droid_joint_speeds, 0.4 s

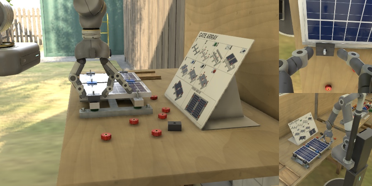R joints -8 14 -12 142 0 28 -28, 386 -20 88, 0 0 -100, 98 18 0, 49, tips 0 -38 176, 30 115 166, 0 35 178, -30 116 164. Torso joints 803. Base. Camera 555 -1069 348, -2 97 -25, 100 1 -1

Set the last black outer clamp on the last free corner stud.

[-0.02, -0.06, -0.02, 0.00, -0.05, 0.07, 0.01, 0.66, 0.000, 0.000, 0.000, 0.000, 0.006, -0.004, 0.000, 0.000, 0.000, 0.000, 0.011, -0.009, 0.000, 0.000, 0.000, 0.000]
